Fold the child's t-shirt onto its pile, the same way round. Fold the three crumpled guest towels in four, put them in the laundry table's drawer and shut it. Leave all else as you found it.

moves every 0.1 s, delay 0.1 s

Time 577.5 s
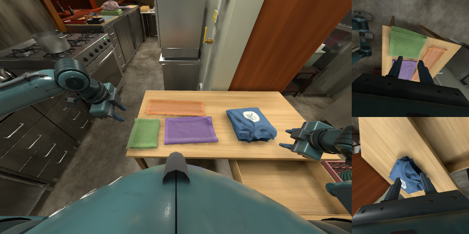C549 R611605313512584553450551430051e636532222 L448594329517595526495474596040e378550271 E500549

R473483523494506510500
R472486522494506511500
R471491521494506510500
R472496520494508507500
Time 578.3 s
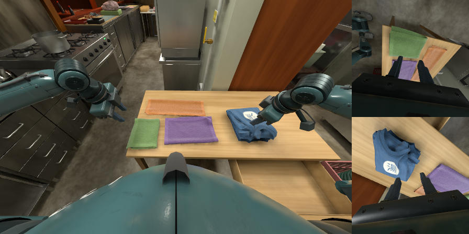C549 R585600331502594534424523439051e633553256 L448594329517595526495474596040e378550271 E500549

R467504518494512503500
R467505517494512503500e478512541
R468505514495511503500e477509536
R469505512495510503500
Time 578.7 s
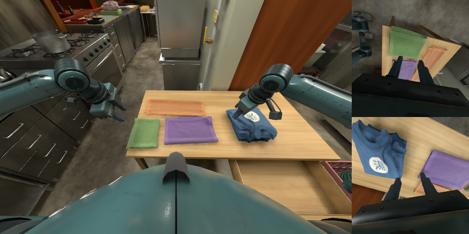C549 R570601339502597525413514452051e624559274 L448594329517595526495474596040e378550271 E500549

R470506509495510504500
R471506507495510503500
R472507505495509502500
R473508503496508502500
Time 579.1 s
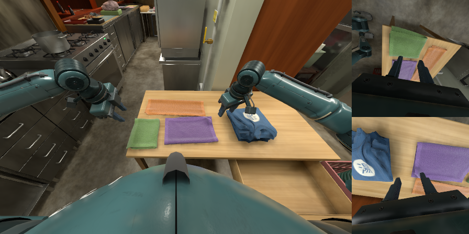C549 R557604342501599517407507465051e613564285 L448594329517595526495474596040e378550271 E500549

R474510502497508501500
R475511502497507500500
R476513502497507501500e481504514
R476514502497507501500e483502512
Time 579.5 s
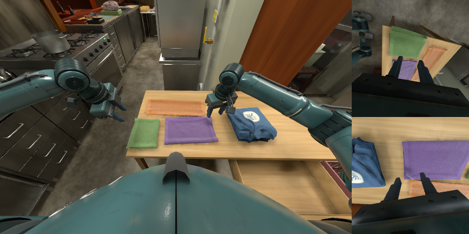C549 R546609343501599511403504476051e604567292 L448594329517595526495474597040e378550271 E500549

R477514502497506501500e482504511
R478515501498506501500
R480515501498506500500
R480515501497506500500
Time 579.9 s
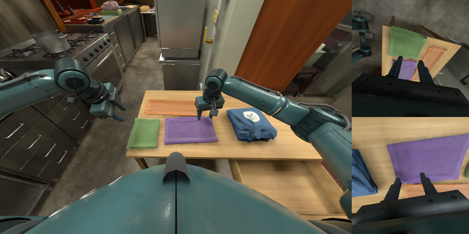C549 R536616344501600507401502486051e596569296 L448594329517595526495474596040e378550271 E500549

R481516501497506501500
R482516501498505501500
R483515500498505501500
R484514500498505501500
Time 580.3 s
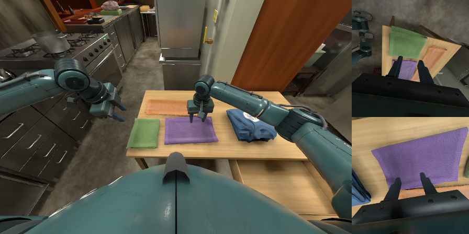C549 R528623344500600503400501494051e588573299 L448594329517595526495474596040e378550271 E500549

R486514500498505500500
R487513500499504500500
R490510500499503500500
R495504500
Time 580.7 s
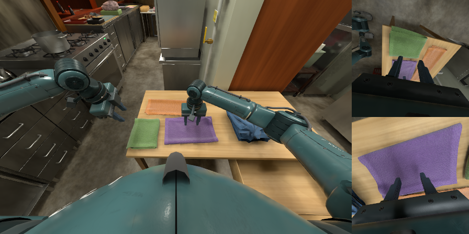C549 R522628344500600500400500500051e583576299 L448594329517595526495474596040e378550271 E500549

hold
R500500500
hold
R500503501
R500507501
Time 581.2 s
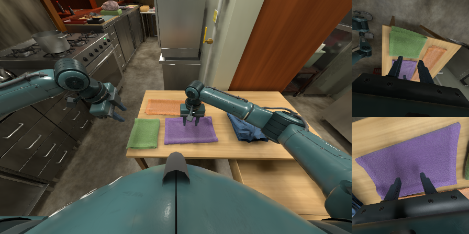C549 R522629344500600500400500501051e582576299 L448594329517595526495474596040e378550271 E500549

R499511501500499501500
R499514501
R499514501
R499512501
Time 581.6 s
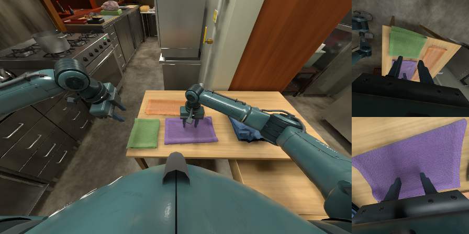C549 R522635345500600500400500500051e581578299 L448594329517595526495474596040e378550271 E500549

R499508501
R500504501
hold
hold
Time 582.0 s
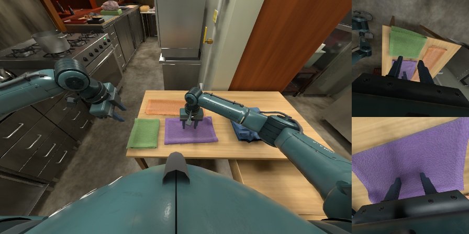C549 R521637345500600500400500500051e580579298 L448594329517595526495474596040e378550271 E500549

hold
R500500500
R500502500
R500503500
R500503500
R500503500
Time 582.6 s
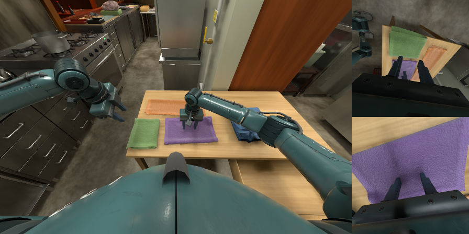C549 R521638345500600500400500500051e580580298 L448594329517595526495474596040e378550271 E500549

R500504500
R500504500
R500503500500500500497
R500503500
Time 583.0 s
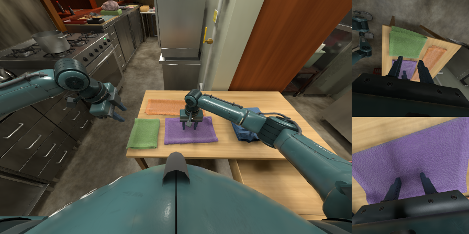C549 R521639345500600500400500500050e580580298 L448594329517595526495474596040e378550271 E500549

R500503500500500500490
R500503500500500500497
R500503500500500500505
hold
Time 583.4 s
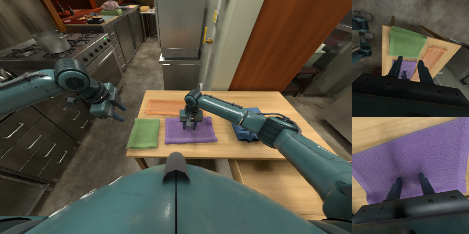C549 R521640345499600500400499500045e580580298 L448594329517595526495474596040e378550271 E500549

hold
R501503499500500500496
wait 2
R500504500
R500504500499500500495
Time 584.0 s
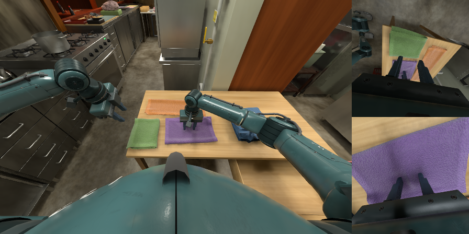C549 R521640345499600501400499500041e580580298 L448594329517595526495474596040e378550271 E500549

hold
R501503499
hold
R501503499500500500496
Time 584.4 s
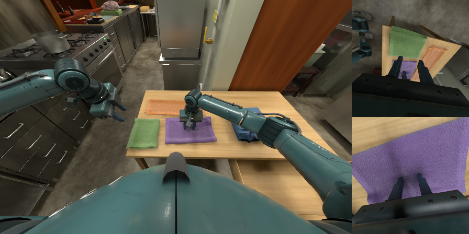C549 R521640345499600500400499500037e580580298 L448594329517595526495474596040e378550271 E500549

hold
R501504500500500500497
hold
R501503499500500499497
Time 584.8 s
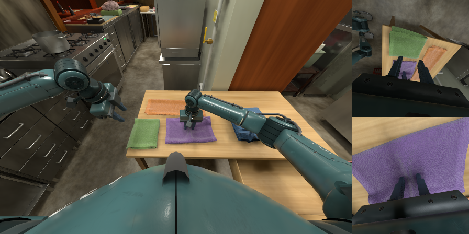C549 R521640345499600501400499500030e580580298 L448594329517595526495474596040e378550271 E500549

hold
R500504500499500500500
hold
R501503499500500500495
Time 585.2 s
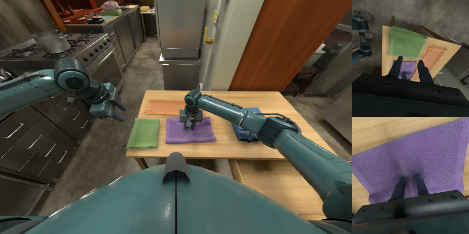C549 R521640345499600500400499500028e580580298 L448594329517595526495474596040e378550271 E500549

hold
hold
hold
R501504500499500500495
hold
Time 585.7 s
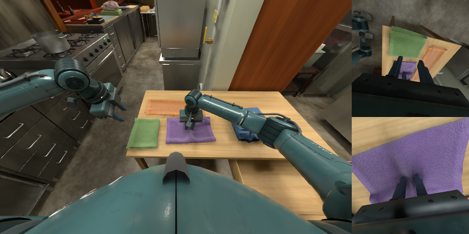C549 R521640345499600501400499500020e580580298 L448594329517595526495474596040e378550271 E500549

hold
hold
R500503499500500500495
hold
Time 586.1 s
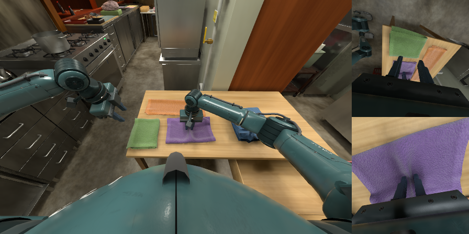C549 R521639345499600501400499500015e580580298 L448594329517595526495474596040e378550271 E500549

R501504500
hold
R500504499500500499492
R501504499500500499492
R500504500499500500495
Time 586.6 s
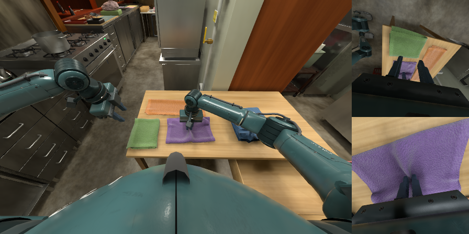C549 R521639345500600501400500499009e580580298 L448594329517595526495474596040e378550271 E500549

R500503500499500500495
hold
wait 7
R501499499
R501495499
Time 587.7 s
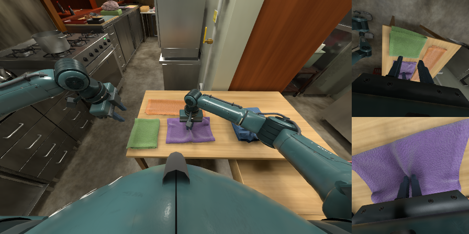C549 R521639345500600500400500499008e580580298 L448594329517595526495474596040e378550271 E500549

R500491499
R500487498500501500500
R501485498
R501484498
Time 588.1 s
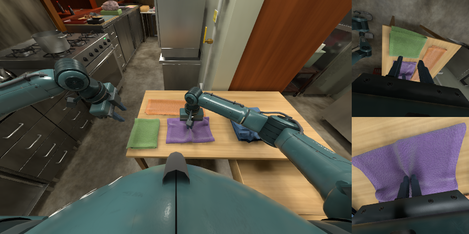C549 R521635344500600500400500500008e581578298 L448594329517595526495474597040e378550271 E500549

R501483498
R500482498
R501481498
R501481498
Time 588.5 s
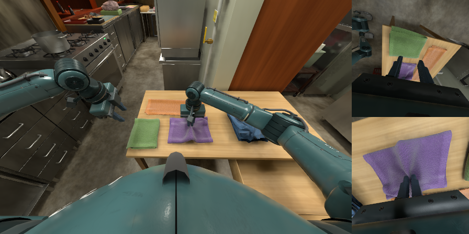C549 R522627343500600500400500500008e583576299 L448594329517595526495474596040e378550271 E500549

R501481497
R501480497
R501480498
R501480497
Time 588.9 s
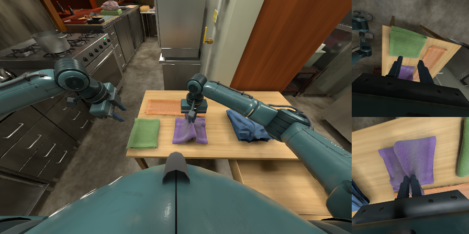C549 R522618342500600501400500500008e584573300 L448594329517595526495474596040e378550271 E500549

R501480497
R501480498e502489504
R501482498e505485504
R502482497e507482504
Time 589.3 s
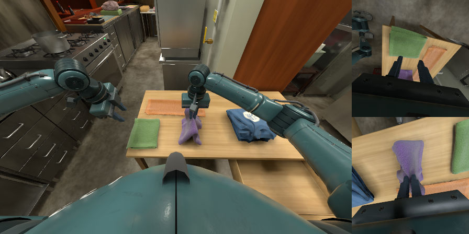C549 R523609341500600500400500500008e586568302 L448594329517595526495474597040e378550271 E500549

R502483497e505485503
R501484498e504485503
R501486498e504485503
R502487498e504487502
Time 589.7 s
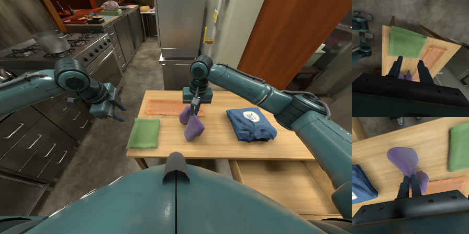C549 R523602340500600500400500500008e588561303 L448594329517595526495474596040e378550271 E500549

R502488498e503488502
R501490498e502489502
R500494499
hold
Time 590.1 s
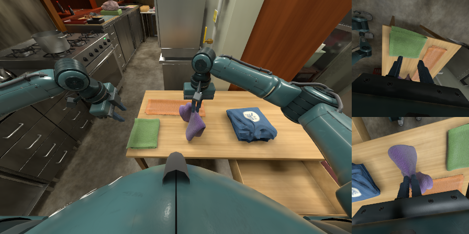C549 R524597339500600500400500500008e589557304 L448594329517595526495474596040e378550271 E500549

hold
hold
hold
hold
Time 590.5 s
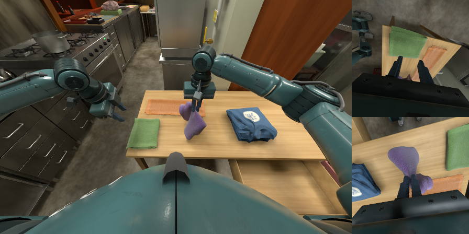C549 R524597339500600500400500500008e589557304 L448594329517595526495474596040e378550271 E500549

hold
hold
hold
L505502501500500496503
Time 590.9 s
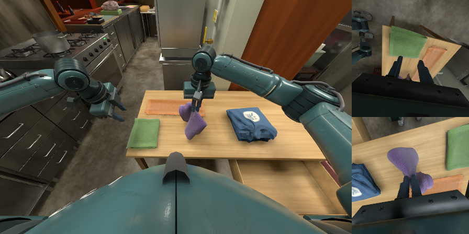C549 R524597339500600500400500500008e589557304 L448594329517595526495474596040e378550271 E500549

L510505501499500492507
L513506502499500490500
R500500500500501500500 L516507502499500488505
L518508502498500486500
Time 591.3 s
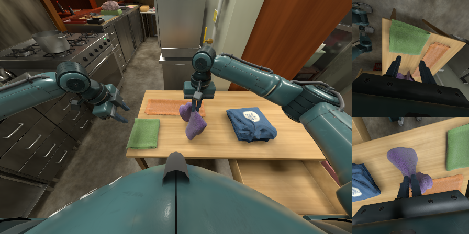C549 R524597339500600500400500500008e589557304 L453596329529592525492476597052e378553270 E500549

L518508502498501485506
L520509502499501484500
L521510503499500484507
L522510503498500483500
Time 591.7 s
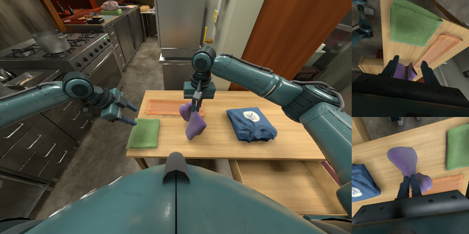C549 R524597339500600500400500501008e589557304 L462600330550584523488481597063e378557268 E500549

L523510503498501483506
L523510502498501483500
L522510502498500482506
L521509503498500483500
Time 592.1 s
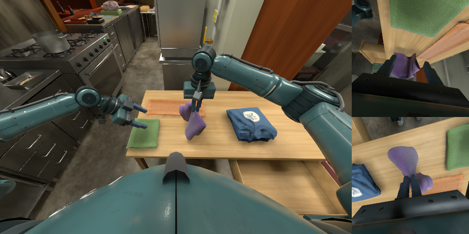C549 R524597339500600500400500501008e589557304 L472605332570569520485488598076e380564268 E500549

L521509503499500484505
L521510503499500484500e509519501
L519509502498500485504
L518508502498500486500
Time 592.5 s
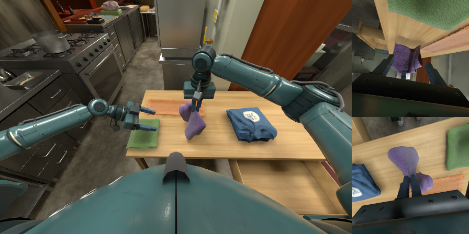C549 R524597339500600500400500501008e589557304 L481609333585550518483494598086e384573269 E500549

L516507502499500487503
L514506502499501489500
L512505501499501491500
L507503501500500495500
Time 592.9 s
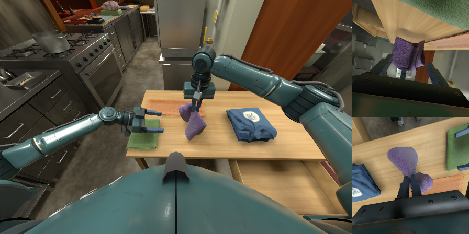C549 R524597339500600500400500501008e589557304 L488612334593533516483500599089e390583268 E500549

hold
hold
hold
hold
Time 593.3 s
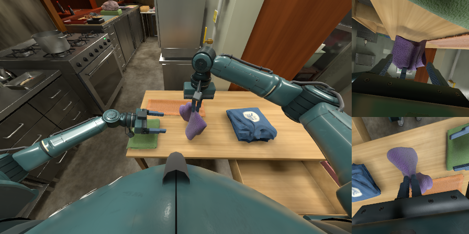C549 R524597339500600500400500501008e589557304 L489613334594531516483500598089e390584268 E500549

hold
hold
hold
hold
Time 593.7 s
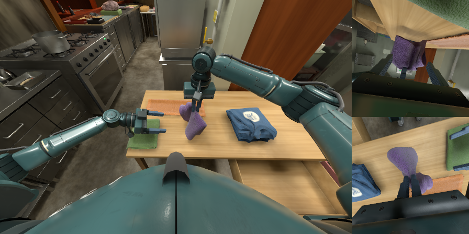C549 R524597339500600500400500501008e589557304 L489613334594531516483500598089e390584268 E500549

hold
hold
hold
hold
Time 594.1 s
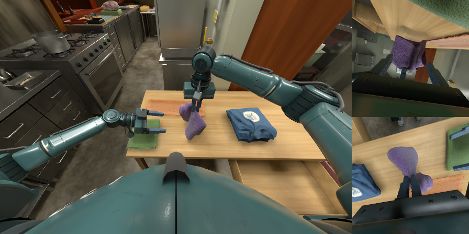C549 R524597339500600500400500501008e589557304 L489613334594531516483500598089e390584268 E500549

hold
hold
hold
R501498500500496500500 L500500499500500500497
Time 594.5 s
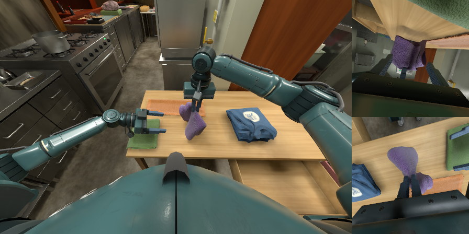C549 R524597339500600500400500501008e589557304 L489613334594531517483500598089e390584268 E500549

R501496501500493500500 L500499499500501499495
R501494501500491500500
R502494501500489500500 L501500500500501499496
R502494502500488500500 L501500500500501499500
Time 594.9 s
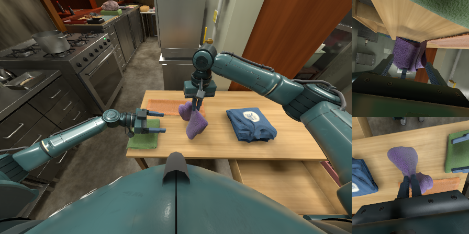C549 R525595339500600500401500487008e589556304 L489612334594530515484500599080e391584268 E500549

R502493502500487500500 L500499500500501499496
R502492502500485500500 L500499500500501499500
R503492502500485500500e502489501 L500499499500501499496
R503492502500485500500e502489501 L500499499500501498500
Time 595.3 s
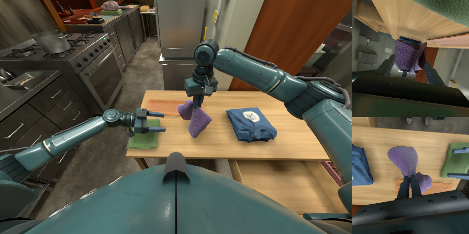C549 R525592340500600500406500467008e590553304 L489612334595528514485500599072e391585268 E500549

R503491502500484500500e503491500 L500499499500501498495
R503491501499483500500 L501499499500501499500
R503491502499483500500 L501499500500501499495
R502491502500483500500e502489500 L501499500500502498500
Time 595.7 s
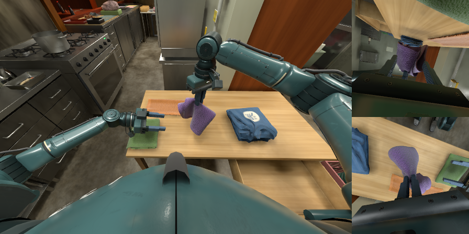C549 R527588341500600500417500445007e590549304 L489611334596526512487501599063e392586268 E500549

R502491502500482500500e502485500 L500499499500502498495
R503490502500482500500e502487500 L500498499501501498500
R503490502500483501500 L501499500501501499495
R503491502500483501500 L501499500500502499500
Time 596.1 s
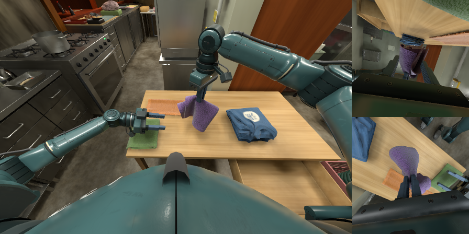C549 R528583342500600500434500425007e591544304 L489610333597523510489500599053e392587268 E500549

R503490502500483500500 L500498500500502498496
R503491502500483500500 L500499499
R502491502500483500500e500490500 L500500499500501499496
R503492502500484500500e502490499 L501499500500501498500
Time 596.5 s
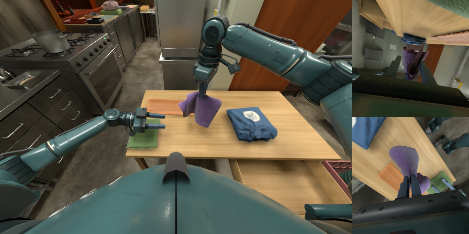C549 R529579343500600500455500411007e591541304 L489610333597521508492500600045e393587268 E500549

R503492502500485500500e500494500 L501499500500501498496
R502493502500486500500e500495500 L501500499500501499500
R502493502500487500500 L500499499500501499497
R502493501500488500500e501491499 L500499499500501499500
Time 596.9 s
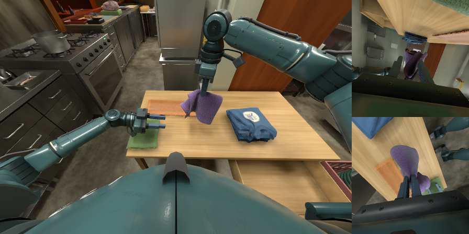C549 R530577344500600500475500403007e592540304 L490611333598519507493500600038e394589268 E500549

R502494501500489500500e502487498 L500500500500501499500
R501494501500490500500e502490498
R501495501499491500500 L500499500500501499500
hold
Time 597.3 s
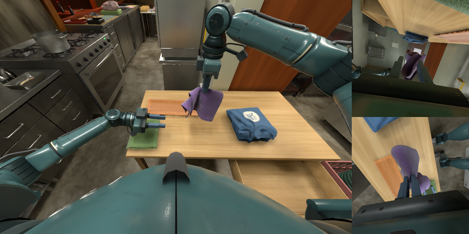C549 R531574344500600500490500400007e592535304 L490610333598518505495500600038e395589268 E500549

R500500500500498500500 L500500500500500500497
L500500500
hold
hold
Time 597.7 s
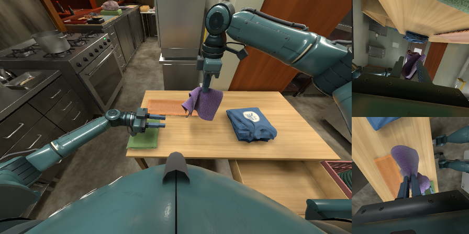C549 R531574344500600500492500400007e592535304 L490610333598518505495500600035e395589268 E500549

hold
hold
hold
hold
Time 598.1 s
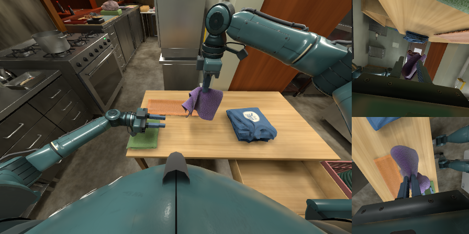C549 R531574344500600500492500400007e592535304 L490610333598518505495500600035e395589268 E500549

hold
hold
hold
hold
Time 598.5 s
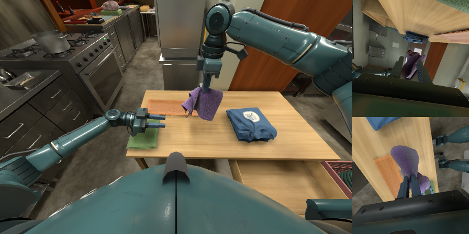C549 R531574344500600500492500400007e592535304 L490610333598518505495500600035e395589268 E500549

hold
hold
hold
hold
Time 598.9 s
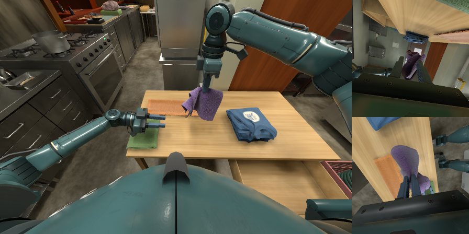C549 R531574344500600500492500400007e592535304 L490610333598518505495500600035e395589268 E500549

hold
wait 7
R500498500 L502499500504500499500
R500496500 L503497501507499498500
R500495500 L504496502509499498500
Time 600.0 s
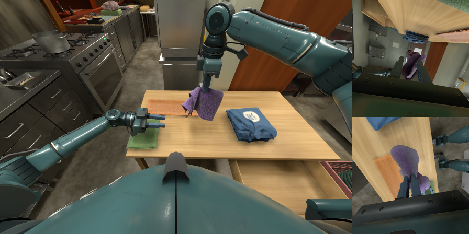C549 R531573344500600500492500400007e592535304 L490610333598516506494497600035e395590267 E500549

R500496500 L504496502511499498500
R500496500 L504495502512499498500e502504498
R500495500 L504495502512499498500e502504498
R500494500 L505495502513499497500e505507496
